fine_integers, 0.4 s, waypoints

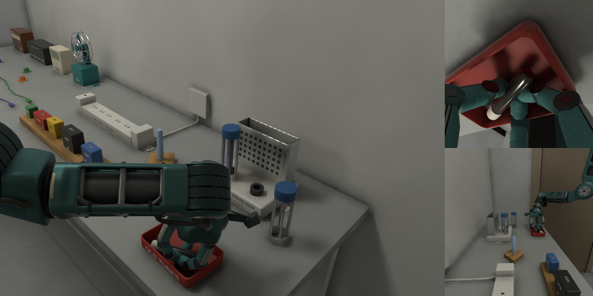R 327 107 860, -28 13 -95, -41 -91 0, 6, tips 0 -22 151, 5 3 150, -5 3 149. Base. Camera 355 -341 1352, 7 86 -51, 100 -6 4
32747,10699,85999,-29701,6330,4742,597,0,-2199,15139,487,281,14975,-541,312,14920,0,0,0

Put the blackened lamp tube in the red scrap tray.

32723,10705,86009,-29700,6330,4749,5875,0,-4020,15097,-2890,-2306,10882,2542,-2178,11625,17,0,3
